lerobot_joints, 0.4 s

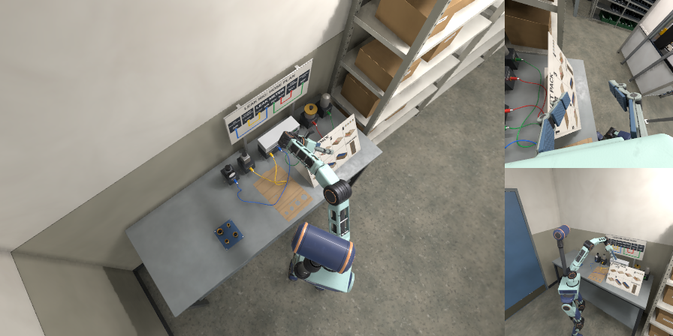R joints -22 34 34 74 -63 101 78, 542 189 1258, 35 -68 -64, -48 -72 50, 90. Torso joints 430. Base. Camera -229 260 2737, 35 17 -92, 30 -95 -6
{"j1.pos": -21.6, "j2.pos": 34.3, "j3.pos": 33.7, "j4.pos": 74.4, "j5.pos": -62.7, "j6.pos": 101.2, "j7.pos": 77.8, "grip.pos": 66, "t1.pos": 430.3, "forward.pos": 0.0, "left.pos": 0.0, "turn_left.pos": 0.0}

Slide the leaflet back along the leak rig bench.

{"done": true}
